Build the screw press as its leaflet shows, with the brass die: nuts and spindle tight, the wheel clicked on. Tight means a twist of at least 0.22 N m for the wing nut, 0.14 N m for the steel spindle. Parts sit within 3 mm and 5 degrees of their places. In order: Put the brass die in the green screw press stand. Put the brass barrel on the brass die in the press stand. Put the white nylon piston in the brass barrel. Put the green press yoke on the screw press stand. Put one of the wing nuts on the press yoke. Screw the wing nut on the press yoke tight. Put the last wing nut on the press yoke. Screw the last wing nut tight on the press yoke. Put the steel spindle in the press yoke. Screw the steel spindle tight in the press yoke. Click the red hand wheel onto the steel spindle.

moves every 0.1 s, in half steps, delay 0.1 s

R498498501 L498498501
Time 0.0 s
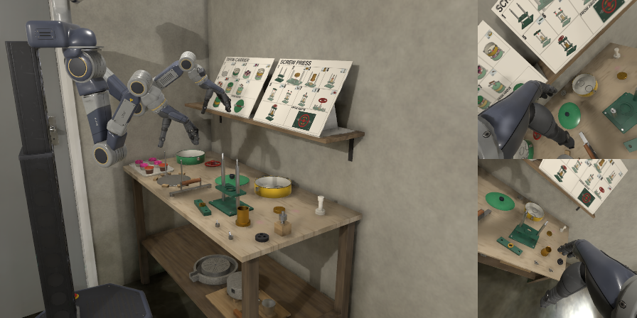C516 R446581577500600500592500540096t515488623i521606624m504606625r487607622l472604602e384591584 L474569669500600500408500460096t515512623i521394624m504394625r487393622l472396602e389562679

Lm500502500
Li498500500m500519499r500511501l500502501
Li496500500m500544485r500542494l502524507
Li495500500m501555462r502563467l506554496
Lm502541456r503551448l507561468
Li498500500m502517469l505539455
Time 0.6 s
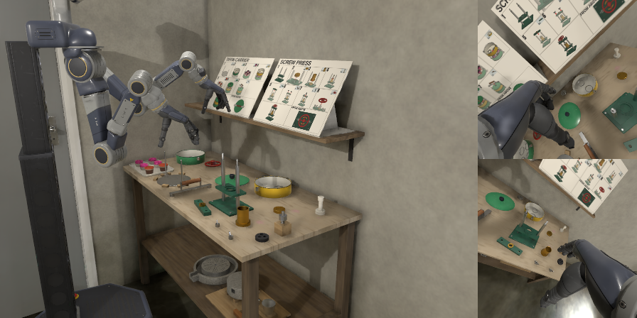C516 R446581577500600500592500540096t515488623i521606624m504606625r487607622l472604602e384591584 L474569669500600500408500460076t515512623i517395624m505448599r488450602l476438606e389562679

Ll501511465
Lm500501494l500500486
Lm500500496r500499495l501500495
Lm500500497l501499496 B500499500
Lr500500498l501500498 B501495501
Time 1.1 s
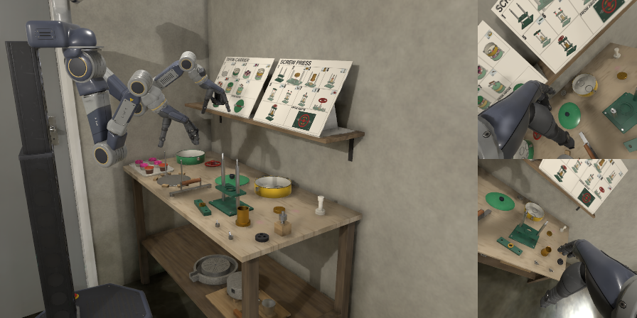C516 R446581577500600500592500540096t515488623i521606624m504606625r487607622l472604602e384591584 L474569669500600500408500460072t515512623i515395624m506456575r490460568l479462562e389562679

Lr500500499l500499499 B501490502
R499500498 L499500498 B502485502
B502481503
B503476504
B504472505
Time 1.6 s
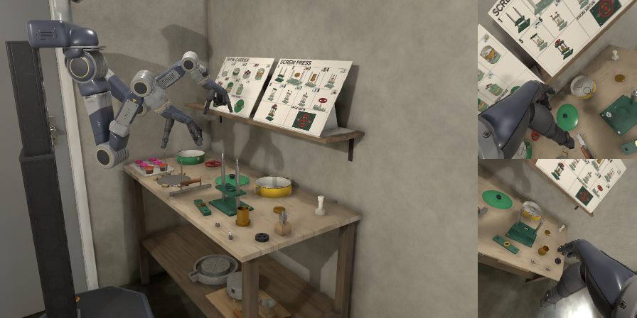C516 R450581572500600500591500541096t515488623i521606624m504606625r487607622l472604602e387591579 L478569664500600500409500459072t515512623i515394624m506456575r490460566l479461560e392562674

B504467505
B504463506
B505460507
B506456507
B506452507
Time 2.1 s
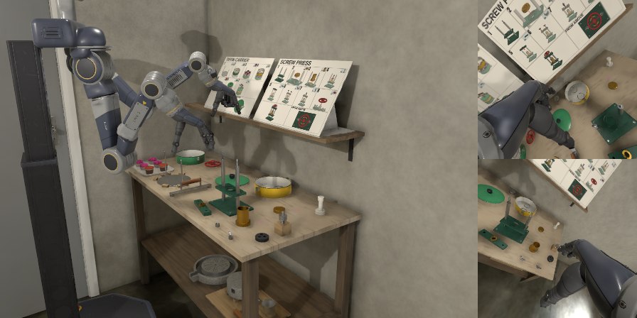C516 R461581557500600500590500543096t515488623i521606624m504606625r487607622l472604602e398591564 L487569650500600500410500457072t515512623i515394624m506456575r490460566l479461560e400562659

B507449508
B507447509
B507444510
B507441510
B508439510
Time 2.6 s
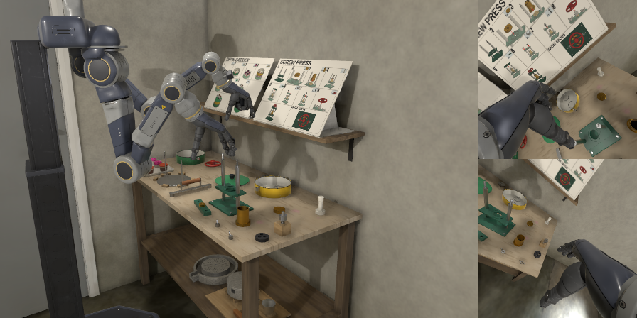C516 R479581536500600500589500546096t515488623i521606624m504606625r487607622l472604602e415591541 L502569630500600500411500454072t515512623i515394624m506456575r490460566l479461560e414562637

B508438510
B508437510
B509435511
B509435511
B508435511
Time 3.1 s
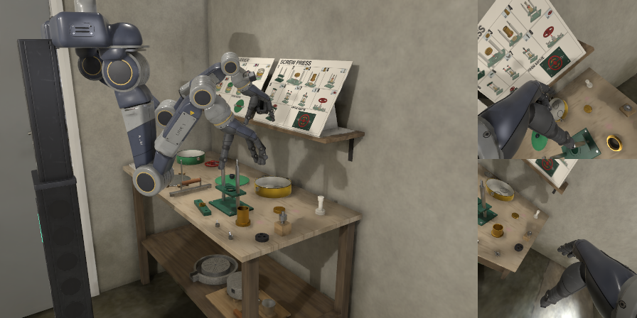C516 R501581512500600500587500549096t515488623i521606624m504606625r487607622l472604602e437591515 L520569606500600500413500450072t515512623i515394624m506456575r490460566l479461560e432562610

B508435510
B509435510
B509436511
B508437511
B508439510
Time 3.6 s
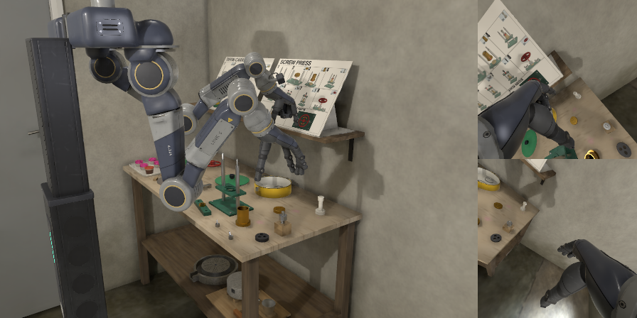C516 R525581488500600500585500553096t515488623i521606624m504606625r487607622l472604602e460591488 L540569583500600500415500447072t515512623i515394624m506456575r490460566l479461560e452562583

B508441509
B507443509
B507446509
B507449509
B506452508
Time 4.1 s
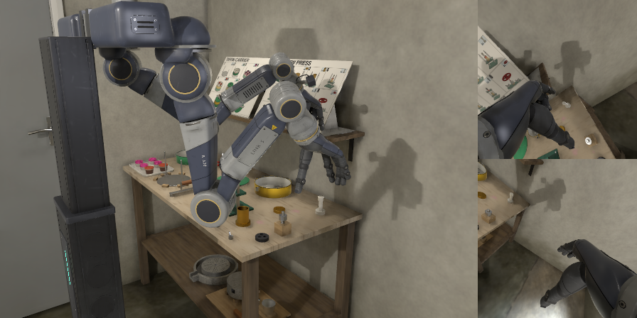C516 R546581468500600500583500556096t515488623i521606624m504606625r487607622l472604602e482591465 L558569563500600500417500444072t515512623i515394624m506456575r490460566l479461560e470562560

B505455507
B505458507
B505462506
L496498501 B504466506
B504471505
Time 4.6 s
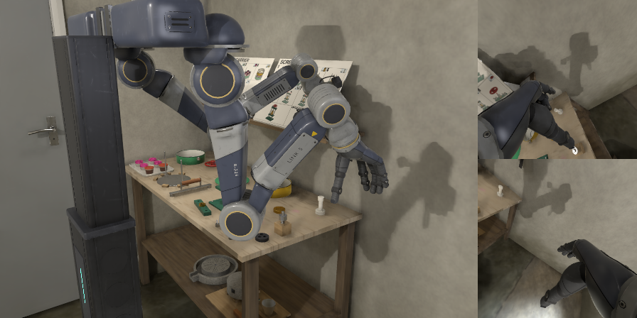C516 R563581453500600500581500558096t515488623i521606624m504606625r487607622l472604602e499591449 L572569549500600500419500442072t515512623i515394624m506456575r490460566l479461560e485562543

B503475504
B503480503
B502484503
B501489502
B501494501
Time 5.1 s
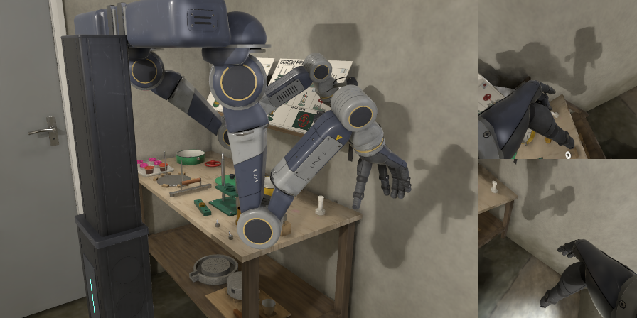C516 R571581446500600500580500559096t515488623i521606624m504606625r487607622l472604602e509591440 L578569543500600500420500441072t515512623i515394624m506456575r490460566l479461560e493562534

hold
hold
hold
hold
hold
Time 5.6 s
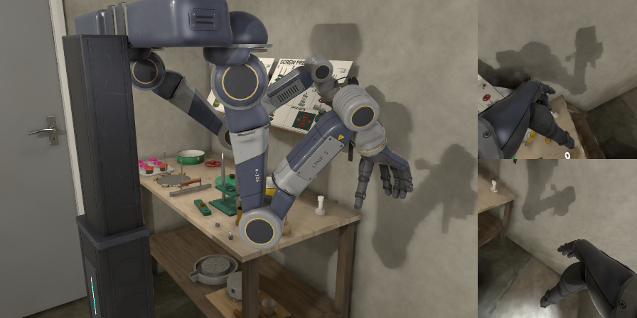C516 R572581446500600500580500559096t515488623i521606624m504606625r487607622l472604602e510591439 L579569543500600500420500440072t515512623i515394624m506456575r490460566l479461560e494562533

hold
R498504499 L498504501
R496512501e500514500 L495514503e500514500
R495524503e504528501 L495526503e502528501
R496536501e504538501 L496536501e502536501
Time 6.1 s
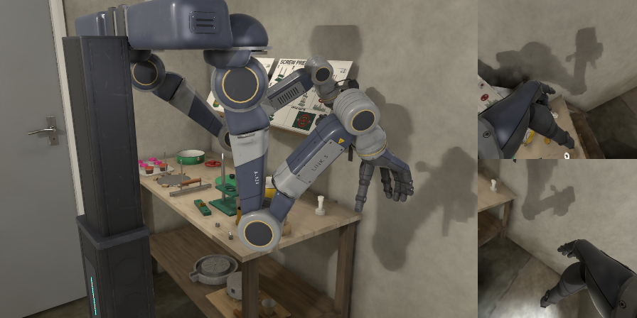C516 R572584446500600500580500559096t515488623i521606624m504606625r487607622l472604602e509592439 L579571542500600500420500441072t515512623i515394624m506456575r490460566l479461560e494564533

R498544499e496542499 L498544499e500542500
R498550499e488544499 L496550499e498546501
R496546501e494542500 L496544499e498542499
R496542501e498542501 L496542501e500540500
R498536501e504540501 L496538501e502538501
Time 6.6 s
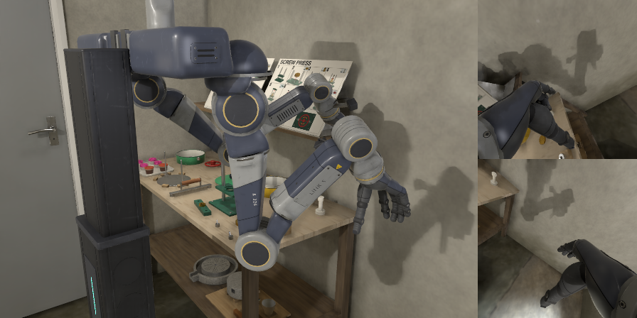C516 R572596446500600500580500559096t515488623i521606624m504606625r487607622l472604602e508604439 L579584542500600500420500440072t515512623i515394624m506456575r490460566l479461560e493575533

R498536499e504540499 L498538501e502538501
R498538499e502540499 L498538499e502538501
R498540501e500540500 L496540499e500540500
R496540501e500540500 L496538501e500540500
R496538499e502540501 L498538501e502538501
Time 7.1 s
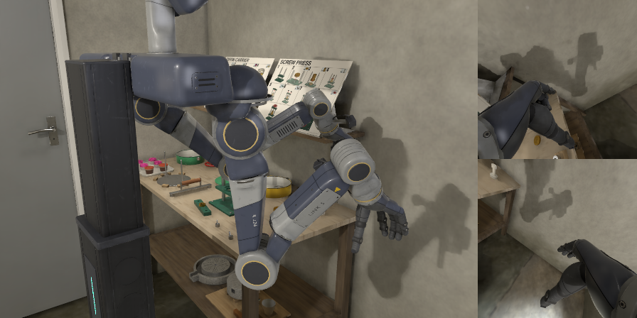C516 R572608446500600500580500559096t515488623i521606624m504606625r487607622l472604602e508615439 L579595542500600500420500440072t515512623i515394624m506456575r490460566l479461560e493587533

R498536499e504540501 L498536499e502538501
R498538501e502540501 L498538499e502538501
R498540501e500540500 L496540501e500540500
R496538501e502540501 L496538501e500540500
R496536499e506540500 L496536501e502538501
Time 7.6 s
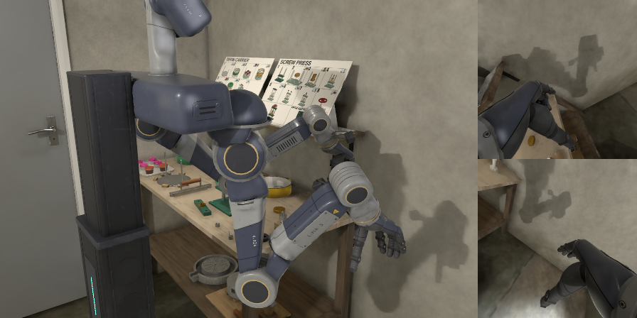C516 R572619446500600500580500559096t515488623i521606624m504606625r487607622l472604602e508626439 L579606542500600500420500441072t515512623i515394624m506456575r490460566l479461560e493598533

R498528499e514540502 L498530499e506534502
R498518499e516530502 L498520499e506524502
R498508501e508514500
hold
hold
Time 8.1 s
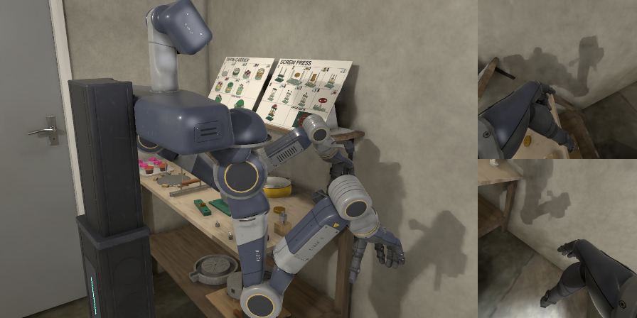C516 R572625446500600500580500559096t515488623i521606624m504606625r487607622l472604602e510635439 L579612542500600500420500440072t515512623i515394624m506456575r490460566l479461560e494606533

hold
hold
L489508518500502500500t500497501i500503501
L477518540502504501500t500489501i500511501
L466528559502506501500t500489501i500511501
